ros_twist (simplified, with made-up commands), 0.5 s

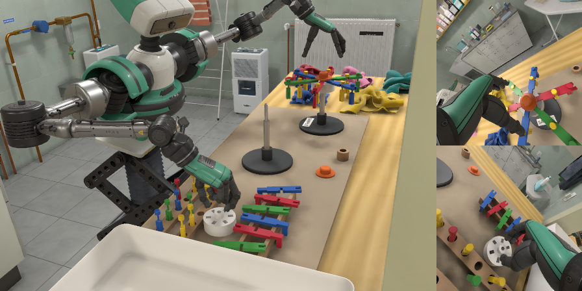R 470 -395 80, 0 0 -100, 96 26 0, 33, tips 15 23 124, 24 70 125, 6 71 126, -10 40 66, -21 39 60. L 562 274 266, 0 -1 -100, -98 -18 0, 96, tips 15 12 123, 21 -106 124, 4 -106 125, -13 -107 122, -28 -104 102. Base. Camera 851 -1135 640, -40 80 -44, 91 42 -7

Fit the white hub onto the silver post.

right_twist: {linear: {x: 0.000, y: 0.005, z: -0.038}, angular: {x: 0.01, y: 0.01, z: -0.02}}
right_gripper: {position: 0.033}
right_thumb: {thumb_x: 0.000, thumb_y: 0.000, thumb_z: 0.000}
right_index: {index_x: 0.000, index_y: 0.000, index_z: 0.000}
right_middle: {middle_x: 0.000, middle_y: 0.000, middle_z: 0.000}
right_ring: {ring_x: 0.000, ring_y: 0.000, ring_z: 0.000}
right_little: {little_x: 0.000, little_y: 0.000, little_z: 0.000}
left_twist: {linear: {x: 0.000, y: 0.000, z: 0.000}, angular: {x: 0.00, y: 0.00, z: 0.00}}
left_gripper: {position: 0.096}
left_thumb: {thumb_x: 0.000, thumb_y: 0.000, thumb_z: 0.000}
left_index: {index_x: 0.000, index_y: 0.000, index_z: 0.000}
left_middle: {middle_x: 0.000, middle_y: 0.000, middle_z: 0.000}
left_ring: {ring_x: 0.000, ring_y: 0.000, ring_z: 0.000}
left_little: {little_x: 0.000, little_y: 0.000, little_z: 0.000}
cmd_vel: {linear: {x: 0.000, y: 0.000}, angular: {z: 0.000}}
